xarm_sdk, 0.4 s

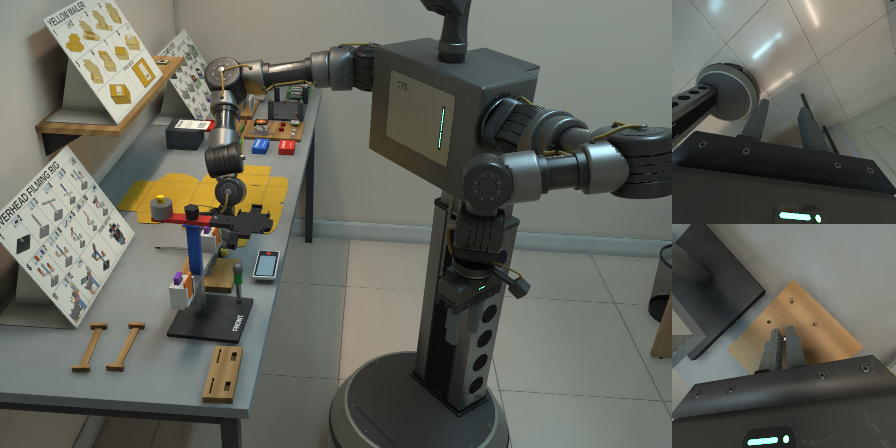R 573 -257 34, 47 15 -87, 30 -95 0, 8. L 420 461 257, 0 0 -100, 100 4 0, 42. Base. Camera 1160 1068 1002, -52 -69 -50, -81 58 4
right.set_servo_cartesian([572.8, -256.7, 33.8, 179.9, -29.9, 17.6])
right.set_gripper_position(61)
left.set_servo_cartesian([419.6, 460.8, 257.0, -179.9, 0.2, 92.3])
left.set_gripper_position(323)
base.move(0.0, 0.0, 0.0)

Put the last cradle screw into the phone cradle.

right.set_servo_cartesian([565.5, -257.1, 52.0, 179.9, -29.9, 17.6])
right.set_gripper_position(3)
